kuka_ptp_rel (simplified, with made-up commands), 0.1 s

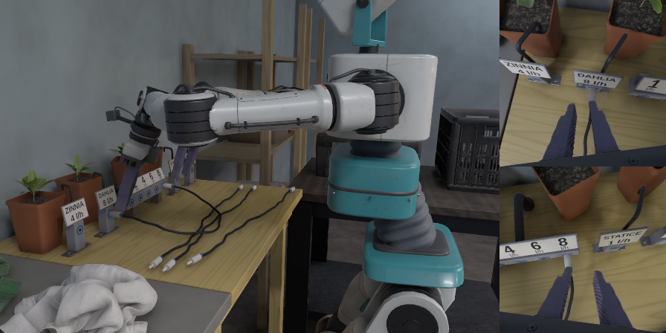R joints 78 26 -75 83 -120 88 -110, 611 -141 89, 35 -4 -94, -28 -96 -6, 36. L joints 85 30 -86 83 -113 82 -109, 612 171 87, 34 7 -94, 29 -96 4, 22. Torso joints 328. Base. Camera 28 1024 413, 29 -93 -23, -95 -30 1

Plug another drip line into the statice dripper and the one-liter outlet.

R: PTP_REL {A1 -0.08, A2 1.48, A3 0.30, A4 2.32, A5 -0.09, A6 2.04, A7 4.48}
L: PTP_REL {A1 0.34, A2 0.73, A3 0.06, A4 1.98, A5 -0.17, A6 2.38, A7 5.21}
